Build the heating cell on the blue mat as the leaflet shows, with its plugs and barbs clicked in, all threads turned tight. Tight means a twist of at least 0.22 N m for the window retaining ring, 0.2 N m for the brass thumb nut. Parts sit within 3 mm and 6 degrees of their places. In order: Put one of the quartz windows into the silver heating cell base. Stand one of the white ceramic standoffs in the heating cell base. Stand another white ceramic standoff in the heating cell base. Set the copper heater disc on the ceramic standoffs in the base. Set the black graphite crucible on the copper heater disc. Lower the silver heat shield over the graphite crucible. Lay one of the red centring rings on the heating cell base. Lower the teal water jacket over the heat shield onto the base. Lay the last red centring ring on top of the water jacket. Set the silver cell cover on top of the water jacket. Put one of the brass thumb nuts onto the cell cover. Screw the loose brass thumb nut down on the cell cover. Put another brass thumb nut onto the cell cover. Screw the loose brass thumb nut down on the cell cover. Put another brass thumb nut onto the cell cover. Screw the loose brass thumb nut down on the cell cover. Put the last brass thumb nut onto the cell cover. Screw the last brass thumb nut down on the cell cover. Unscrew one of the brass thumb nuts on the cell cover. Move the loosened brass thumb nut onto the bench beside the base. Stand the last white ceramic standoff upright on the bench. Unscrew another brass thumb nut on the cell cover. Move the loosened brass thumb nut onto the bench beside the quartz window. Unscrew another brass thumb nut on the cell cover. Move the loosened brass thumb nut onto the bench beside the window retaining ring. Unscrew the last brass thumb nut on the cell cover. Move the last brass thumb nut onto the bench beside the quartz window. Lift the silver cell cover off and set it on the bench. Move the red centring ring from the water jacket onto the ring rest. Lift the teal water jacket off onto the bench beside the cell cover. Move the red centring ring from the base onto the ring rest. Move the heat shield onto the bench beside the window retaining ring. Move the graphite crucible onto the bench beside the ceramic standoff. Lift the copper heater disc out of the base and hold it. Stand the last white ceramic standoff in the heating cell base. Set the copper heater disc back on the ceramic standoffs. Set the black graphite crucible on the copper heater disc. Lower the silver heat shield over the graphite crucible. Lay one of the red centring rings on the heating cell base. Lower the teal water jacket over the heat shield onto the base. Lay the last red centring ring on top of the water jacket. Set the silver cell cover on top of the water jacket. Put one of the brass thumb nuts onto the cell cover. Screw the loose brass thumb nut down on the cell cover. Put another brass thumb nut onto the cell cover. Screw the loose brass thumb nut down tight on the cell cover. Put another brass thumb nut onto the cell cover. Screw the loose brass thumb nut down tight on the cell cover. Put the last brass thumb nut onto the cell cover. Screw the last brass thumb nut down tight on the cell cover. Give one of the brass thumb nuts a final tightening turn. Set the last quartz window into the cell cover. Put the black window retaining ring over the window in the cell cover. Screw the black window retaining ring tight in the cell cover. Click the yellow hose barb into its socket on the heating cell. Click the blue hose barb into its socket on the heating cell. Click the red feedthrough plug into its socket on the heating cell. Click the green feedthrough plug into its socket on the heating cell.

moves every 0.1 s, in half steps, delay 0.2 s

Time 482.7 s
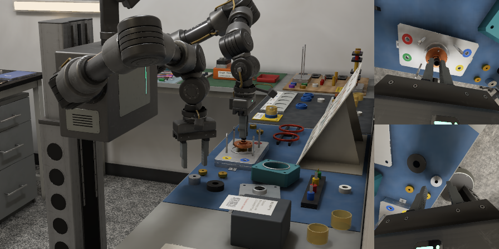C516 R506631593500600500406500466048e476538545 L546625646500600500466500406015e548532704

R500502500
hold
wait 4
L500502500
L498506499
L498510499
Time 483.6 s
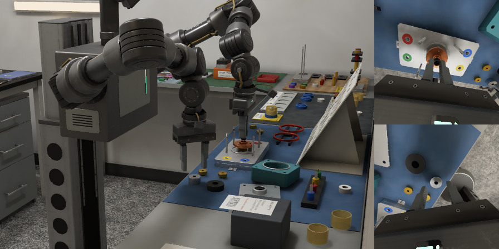C516 R506632593500600500406500466048e477539544 L546625646500600500466500406015e548532704

L498510499
L500510500
L500510500
L500512500
hold
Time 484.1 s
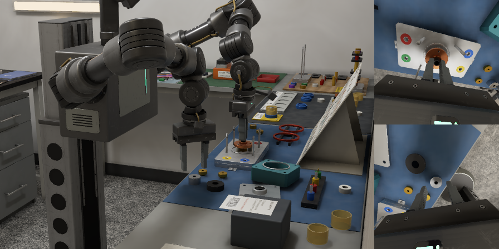C516 R506632593500600500406500466048e477539544 L546628646500600500466500406015e548534704

hold
R502520501e508508501
R502538501e516520502
R502540501
R500532500
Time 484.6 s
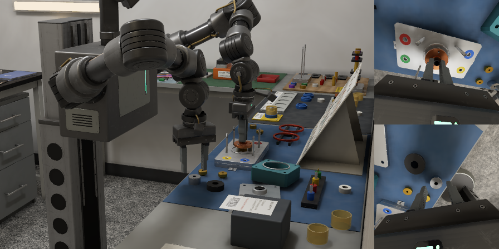C516 R506636593500600500406500466048e478541545 L546628646500600500466500406015e549534703

R500520500501502498500
R502512501501502498481 L500502500500500500511
R500506500500500500500
hold
hold
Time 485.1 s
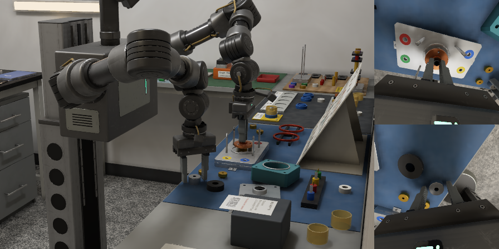C516 R507641593500600500406500466037e480545544 L546628646500600500466500406015e549534703

R500496500 L499496502
R500474500 L499472502
R500444500500500500495 L502444505500498500500
R501408503 L513428531500488500500e484452543
R502386505500498500500 L529432566500476500540e491456574
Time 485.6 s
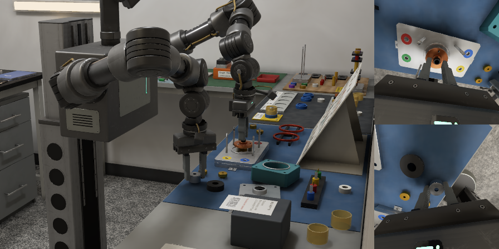C516 R507635593500600500406500466033e478541544 L546623646500600500466500406026e547531705

R518378525500490500500 L548458600500464500540e506476600
R534390549500480500500 L560488618500456500540e517500611
R556424575499470502500 L578508615500440500540e520518603
R571458594499464502500 L592516603501426503540e519526586
R579482606500462500500 L607522586502432501540
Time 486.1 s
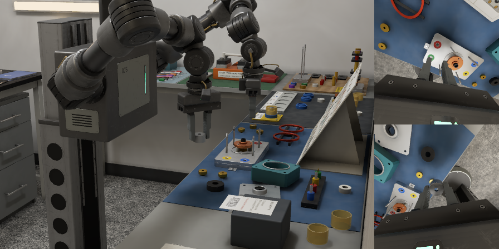C516 R513608602500600500411500454033e475523555 L559614671500600499501499400026e549526730

R579496606501462498500e569492611 L613530568500450500540
R579502606501462498500e562498617 L604546552501460498540
R579502606501462498500e557504619 L584560539501466498540
R579508606501462498500e552512621 L552560521501480498500
R575522600501464498500e546522619 L523550507
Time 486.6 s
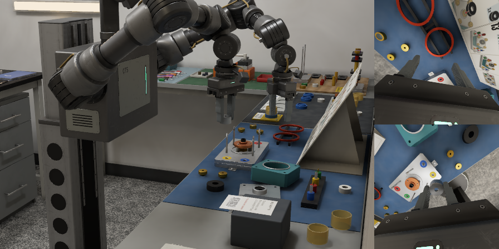C516 R534606630500600500432500426033e492521585 L585624688499600500547500412095e554537739

R553552572501474498500 L506532500501500498500
R531576541501484498500 L501518498
R514574514501492498500
R504554500
R501532498 L498500499
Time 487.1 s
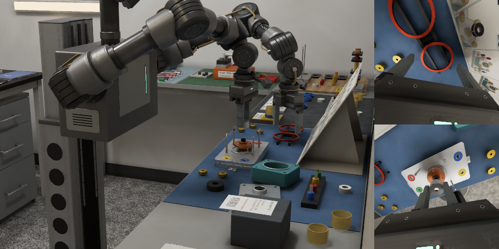C516 R546619646500600500449500414033e503531604 L588632689500600500550500413106e557542738

R498516499
hold
R498502499
R500500500
hold
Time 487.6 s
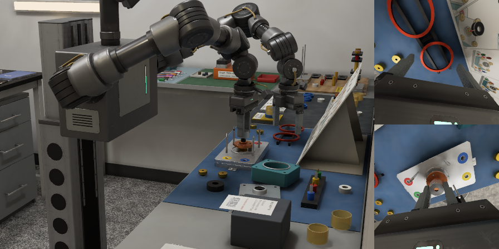C516 R546624646500600500449500414033e504533603 L588633689500600500550500413106e557542738

hold
R498504499
R496508498
R498510499
R500508500
R500508500
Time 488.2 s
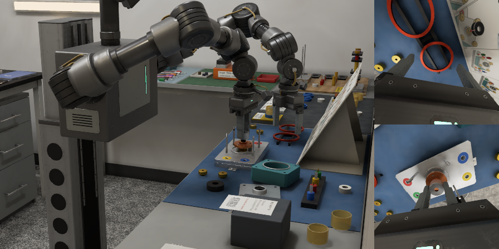C516 R546625646500600500449500414033e505534603 L588632689500600500550500413106e557542738

R500510500
R498510499
R498510499
R500510500
R500508500
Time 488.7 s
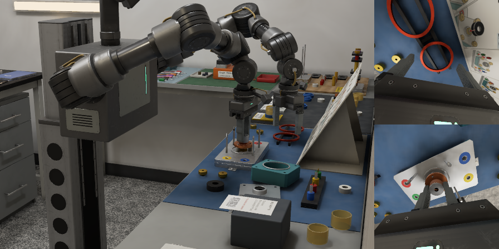C516 R546628646500600500449500414033e506536602 L588632689500600500550500413106e557542738

R500504500
hold
hold
L500514500
L501526498
L500528500
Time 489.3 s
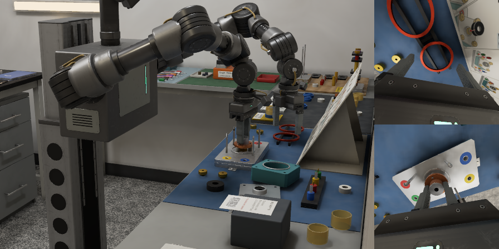C516 R546629646500600500449500414033e506537602 L588633689500600500550500413106e557543738

L501522498
L498514499
R500502500500500500511 L498508499500500500481
L500504500
hold
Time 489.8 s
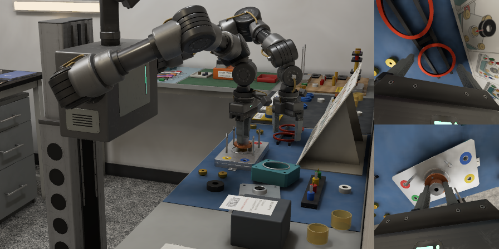C516 R546629646500600500449500414033e506537602 L588639689500600500550500413106e558546738

hold
hold
hold
R500494500 L500494500500500500495
R500474500 L500474500
R501448498 L498444499
